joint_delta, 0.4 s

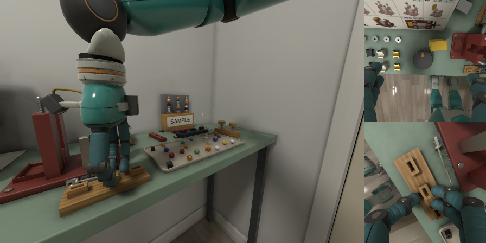R joints 134 53 -104 125 94 -64 120, 400 -63 816, 6 0 -100, 92 -39 6, 17, tips 0 -18 146, 12 17 147, -12 16 146. L joints 151 73 -97 89 -60 101 -43, 509 225 1079, 0 0 -100, 0 -100 0, 126, tips 0 75 145, 12 -74 147, -12 -74 147. Torso joints 364. Base. Head -34 10. Camera 169 -52 942, 81 -55 -18, -56 -83 0

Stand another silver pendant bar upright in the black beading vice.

R523508512499530486448514t500493500i500507500m500508500 L497500499500500498499500 T501 B500500500
